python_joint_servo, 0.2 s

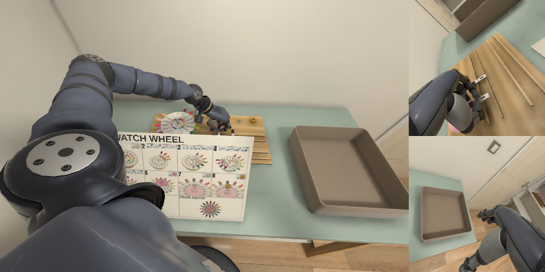R joints 103 52 -70 122 78 -98 67, 475 -183 417, 0 0 -100, 100 0 0, 96, tips 15 -12 123, 21 106 124, 4 106 125, -13 107 122, -28 104 102. L joints 73 67 -105 87 114 -27 -46, 527 348 39, 1 0 -100, -70 72 -1, 0, tips 17 -35 106, 19 -55 108, 7 -43 70, -9 -40 63, -21 -39 57. Torso joints 719. Base. Head 43 51. Camera 106 51 645, 46 42 -78, 68 -74 0
right.servo_j([1.796, 0.900, -1.221, 2.123, 1.358, -1.716, 1.163])
right.gripper.move(0.096)
right.move_thumb(0.015, -0.012, 0.123)
right.move_index(0.021, 0.106, 0.124)
right.move_middle(0.004, 0.106, 0.125)
right.move_ring(-0.013, 0.107, 0.122)
right.move_little(-0.028, 0.104, 0.102)
left.servo_j([1.274, 1.166, -1.826, 1.527, 1.989, -0.475, -0.799])
left.gripper.move(0.000)
left.move_thumb(0.017, -0.035, 0.106)
left.move_index(0.019, -0.055, 0.108)
left.move_middle(0.007, -0.043, 0.070)
left.move_ring(-0.009, -0.040, 0.063)
left.move_little(-0.021, -0.039, 0.057)
torso.move(0.719)
base.move(0.000, 0.000, 0.000)
head.move(0.742, 0.897)

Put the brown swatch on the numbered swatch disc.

right.servo_j([1.795, 0.901, -1.222, 2.125, 1.356, -1.715, 1.164])
left.servo_j([1.313, 1.209, -1.850, 1.553, 1.991, -0.482, -0.784])
left.move_thumb(0.017, -0.037, 0.105)
left.move_index(0.019, -0.053, 0.107)
left.move_middle(0.007, -0.043, 0.071)
left.move_ring(-0.010, -0.040, 0.063)
torso.move(0.720)
head.move(0.740, 0.896)
